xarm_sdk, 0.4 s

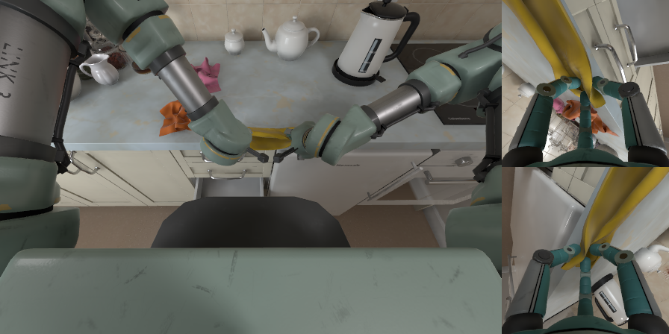R 448 -147 930, 62 0 -79, 79 0 62, 16, tips 0 -17 147, 14 8 147, -13 8 147. L 448 44 930, 61 0 -79, -79 0 -61, 18, tips 0 19 147, 14 -9 147, -14 -8 147. Base. Head 0 60. Camera 93 -1 1384, 50 0 -87, 0 -100 0
right.set_servo_cartesian([448.2, -147.0, 930.4, 142.0, 0.0, 90.2])
right.set_gripper_position(98)
right.move_thumb(0.0, -17.2, 147.0)
right.move_index(14.1, 8.2, 147.2)
right.move_middle(-13.0, 7.7, 147.3)
left.set_servo_cartesian([447.7, 44.4, 930.2, -142.3, 0.1, -89.9])
left.set_gripper_position(110)
left.move_thumb(0.0, 18.8, 146.9)
left.move_index(14.4, -8.6, 147.2)
left.move_middle(-13.9, -7.9, 146.9)
base.move(0.0, 0.0, 0.0)
head.move(-0.1, 59.9)

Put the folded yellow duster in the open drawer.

right.set_servo_cartesian([443.2, -146.8, 926.5, 142.0, 0.0, 90.2])
right.set_gripper_position(0)
right.move_thumb(0.0, -9.3, 146.0)
right.move_index(6.8, 4.4, 146.3)
right.move_middle(-5.6, 3.9, 146.3)
left.set_servo_cartesian([442.0, 44.0, 925.7, -142.3, 0.1, -90.0])
left.set_gripper_position(0)
left.move_thumb(0.0, 9.1, 146.0)
left.move_index(5.6, -3.0, 146.4)
left.move_middle(-6.3, -3.8, 146.0)
base.move(-0.1, 0.0, 0.0)
